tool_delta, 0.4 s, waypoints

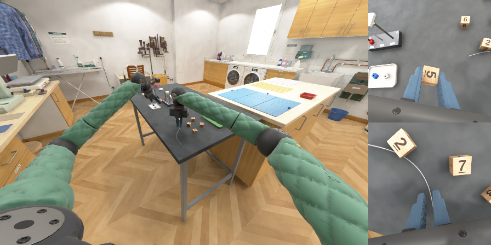R -30 440 680, 0 100 0, 97 0 -25, 12. L -177 328 829, 40 78 48, 31 38 -87, 24. Camera 1348, 0 53 85, 100 0 0

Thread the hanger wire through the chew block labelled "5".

R500500516 L500500500500500500476
